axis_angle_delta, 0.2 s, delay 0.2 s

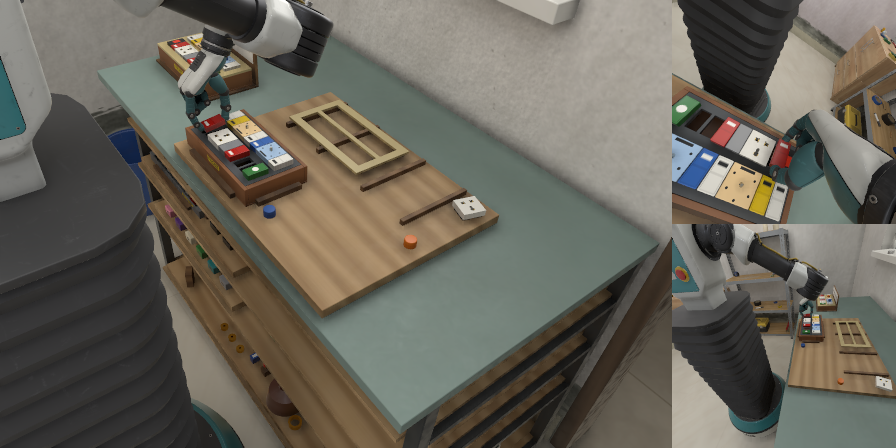R 282 -436 99, -14 -13 -98, 2 99 -14, 25, tips 15 19 124, 14 73 125, 7 45 63, -10 43 56, -22 42 51. Base. Camera -677 -28 743, 59 -45 -67, -58 -81 4

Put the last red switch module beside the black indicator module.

position: -0.3 0.0 -0.5; rotation: -0.58 0.81 0.11 0.5; gripper: 0.9; thumb: 0.2 2.1 -0.5; index: 0.3 -2.1 -0.5; ring: 0.0 0.0 0.0; little: 0.1 -0.1 0.1
base: 0.0 0.0 0.0
